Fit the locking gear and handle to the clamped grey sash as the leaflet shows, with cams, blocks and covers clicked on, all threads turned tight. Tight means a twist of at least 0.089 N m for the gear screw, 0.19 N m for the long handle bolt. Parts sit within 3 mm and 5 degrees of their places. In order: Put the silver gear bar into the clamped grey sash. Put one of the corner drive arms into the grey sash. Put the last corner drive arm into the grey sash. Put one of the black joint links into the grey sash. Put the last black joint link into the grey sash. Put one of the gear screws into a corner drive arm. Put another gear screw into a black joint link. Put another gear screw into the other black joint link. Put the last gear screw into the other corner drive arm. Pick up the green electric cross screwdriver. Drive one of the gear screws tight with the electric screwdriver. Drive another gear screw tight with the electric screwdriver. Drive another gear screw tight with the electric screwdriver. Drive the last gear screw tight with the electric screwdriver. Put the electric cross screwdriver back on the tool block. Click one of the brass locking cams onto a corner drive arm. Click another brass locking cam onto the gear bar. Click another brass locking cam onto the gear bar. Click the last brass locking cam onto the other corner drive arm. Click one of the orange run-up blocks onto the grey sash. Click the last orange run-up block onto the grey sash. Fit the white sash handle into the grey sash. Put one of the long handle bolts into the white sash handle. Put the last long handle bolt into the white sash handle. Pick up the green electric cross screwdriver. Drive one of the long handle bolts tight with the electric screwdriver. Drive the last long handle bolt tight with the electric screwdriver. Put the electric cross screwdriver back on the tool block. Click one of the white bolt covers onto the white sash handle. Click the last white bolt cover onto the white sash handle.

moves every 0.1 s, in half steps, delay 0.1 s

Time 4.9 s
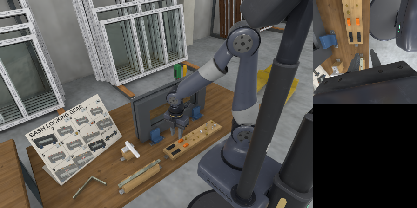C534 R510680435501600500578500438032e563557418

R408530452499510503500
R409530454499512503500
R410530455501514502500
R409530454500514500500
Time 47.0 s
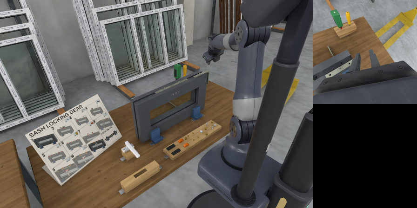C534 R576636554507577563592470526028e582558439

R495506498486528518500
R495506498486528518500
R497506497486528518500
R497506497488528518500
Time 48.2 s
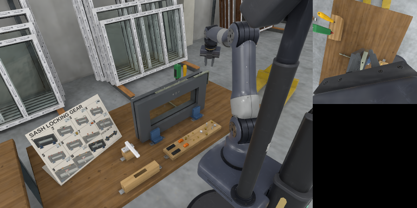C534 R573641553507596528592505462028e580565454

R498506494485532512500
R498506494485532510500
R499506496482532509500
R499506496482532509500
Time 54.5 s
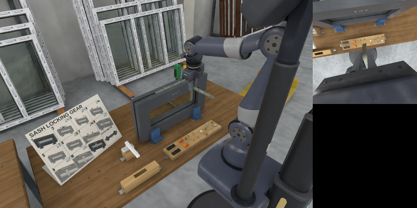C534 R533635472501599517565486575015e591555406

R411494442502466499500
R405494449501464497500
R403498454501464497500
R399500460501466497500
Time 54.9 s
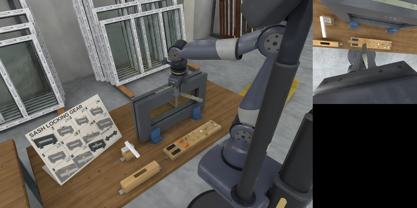C534 R513634459499598518542484589015e585554412

R396500465501464497500
R396502474501464497500
R395506483501464497500
R402508495502464499500
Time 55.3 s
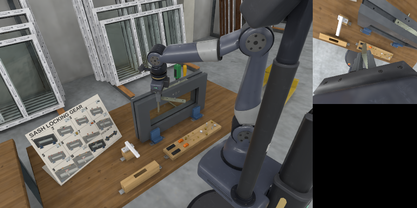C534 R490634452496598519516482597015e569556417

R410510507502464499500
R419514518501464497500
R425516529501464497500
R436518540502464499500
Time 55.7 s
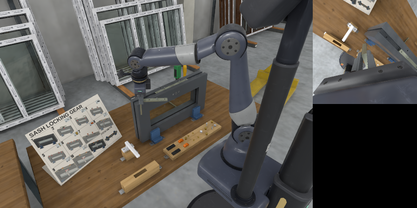C534 R470638454493598518488481597015e553561421

R448520548502464499500
R461520556502464499500
R474522559504464499500
R487520554503464497500
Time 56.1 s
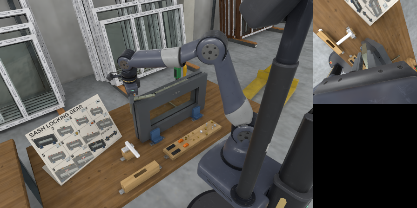C534 R459642465489598517461480590015e543566427

R496520545503466497500
R500524528502476499500
R502526512500488500500
R503516503500494500500
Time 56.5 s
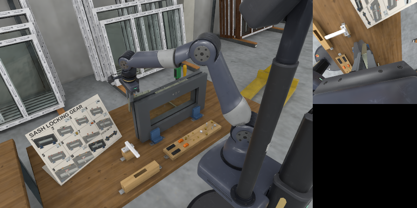C534 R458648473488598516443479579015e541568431

hold
hold
hold
hold
R504498499502500499500
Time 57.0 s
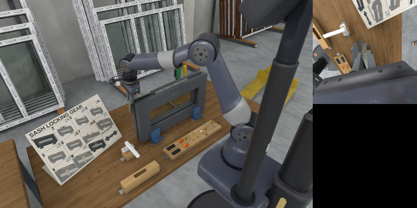C534 R458650473487598516441480578015e541568431

hold
hold
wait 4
R505498502
hold
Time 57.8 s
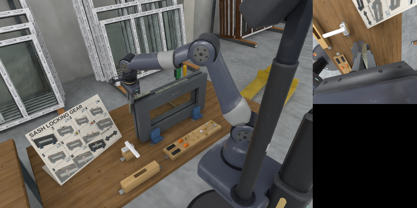C534 R458650473488598517441479578015e541568431

hold
hold
R502506495
R503514490501500502500
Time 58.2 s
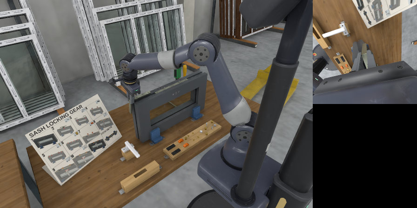C534 R458650473488598517441479578015e541568431

R503514492
R503506497
R505502496
R508500493499500498500
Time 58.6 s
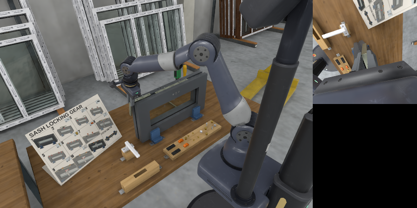C534 R458653472487598517441479578015e541568431

R508500493491500493500
R505500496480500486500
R504502499476500483500
R504504499482500486500
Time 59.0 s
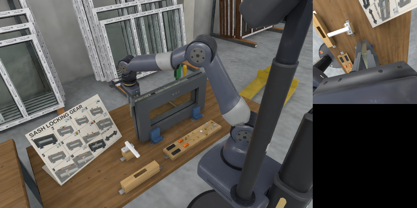C534 R459654471496600505440493580015e536572434

R502504499491500493500
R503504501497500497500
hold
R503500501
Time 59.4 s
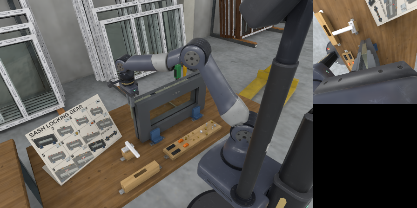C534 R459655471500600501440499580015e534574436

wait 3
R502498499500500500510
R502498499500500500507
hold
hold
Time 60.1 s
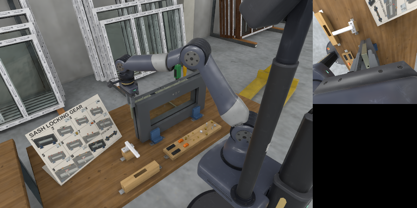C534 R459655471500600501440499580022e534574436

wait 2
R493498494
R484498487
R482498486498500501500
R485498489
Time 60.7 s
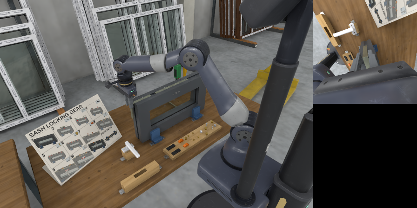C534 R456654469500600500440499580022e532575435

R493500494
hold
hold
R502498499501500502478
hold
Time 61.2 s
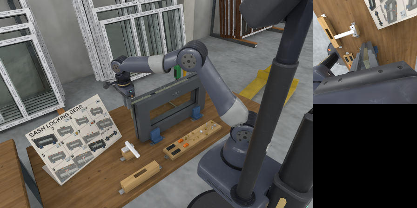C534 R454655468500600500440500580022e531576435

R504496499500500500500
hold
R503498501
hold
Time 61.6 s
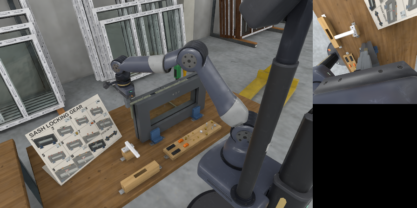C534 R455655468499600500440499580000e531576435

R508498503
R516498509
R520498514
R520500514
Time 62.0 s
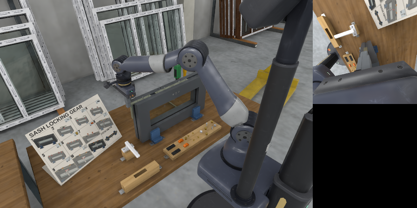C534 R456654469499600500440499580000e533575436

R518500512
R513498510
R510498509
R509498507
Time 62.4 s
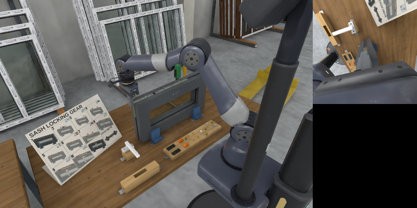C534 R459655472499600500440499580000e534574436

R508498505
hold
hold
hold
R500480496
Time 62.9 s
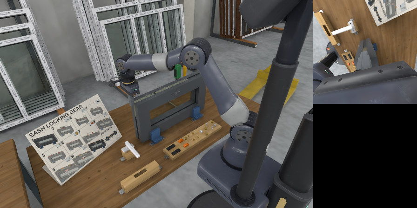C534 R459655472499600500440499580000e534574436

R493462488
R493456488500504500500
R501460491499508498500
R519466493500518496500
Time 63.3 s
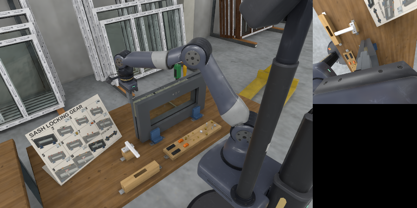C534 R458647471500600500442500581000e535573435

R534474489500528494500
R551478487497532493500
R565478486497534493528
R577480483499536492500
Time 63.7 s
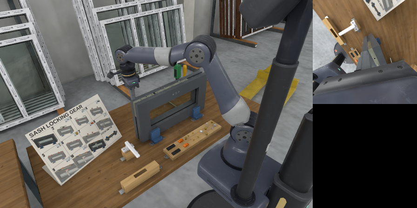C534 R466642468504600499460503592000e542568433

R585484482499534492500
R592494484499534492500
R595504485499534492500
R594516487499534492500
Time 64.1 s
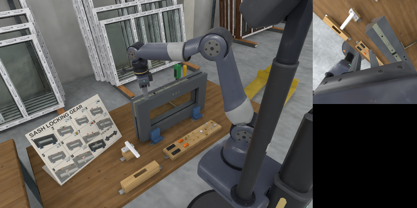C534 R485640464509599496486505599028e555561428

R591526491499534492500
R591536493499534492500
R590544495499534492500
R587550498499534492500
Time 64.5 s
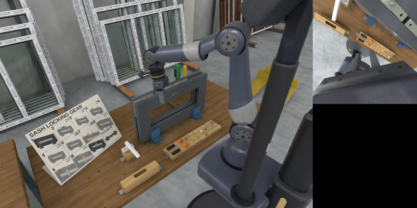C534 R505647462513599492513506599028e565557424

R585556499498534490500
R581558499498534490500
R577556500499534492500
R581556499499534492500
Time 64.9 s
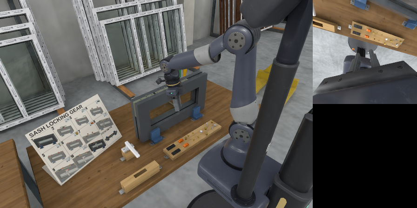C534 R523659462517598487539506592028e570557425

R583556498499534492500
R585552497499534492500
R588546494499532492500
R587538492499532492500
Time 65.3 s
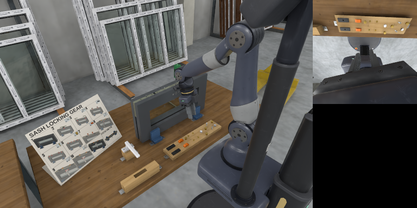C534 R542671462518596481562504579028e572556427

R584534491499532492500
R569524490500526494500
R549514494500516494500
R525508497500508496500
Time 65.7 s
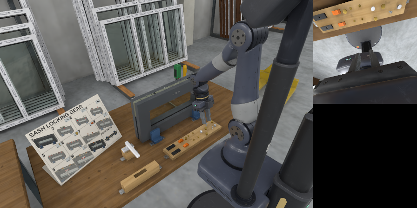C534 R558678460519595476577501564028e576556428

hold
hold
hold
hold
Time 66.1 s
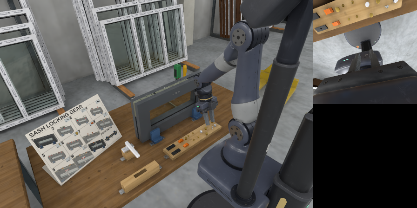C534 R560679460520595476578500562028e575556428

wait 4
R500496500
R500484500e500484500
R501468502e499468503
R501456502e500458500
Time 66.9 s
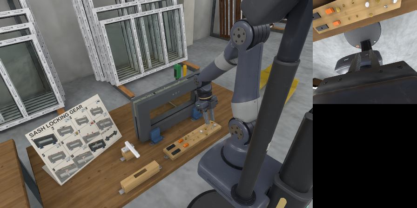C534 R560675460519595476578500562028e576553428

R502448499e505456492
R502450499e503458492
R500460500e500460500
R500464500e497462503
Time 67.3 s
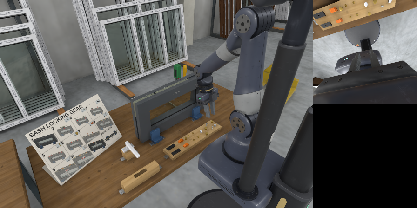C534 R560664460519595476578500562028e576544427

R502462499e499460503
R502462499e499460503
R500468500e497462508
R500480500e495472510
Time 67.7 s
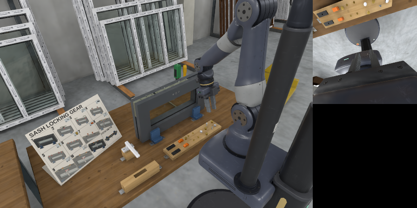C534 R560656460519595476578500562028e576535428

hold
hold
hold
hold
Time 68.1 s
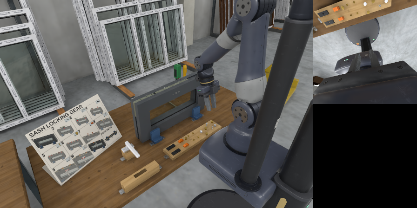C534 R560656460520595476578500562028e575533428

hold
B503498499
B512494499
B524487498
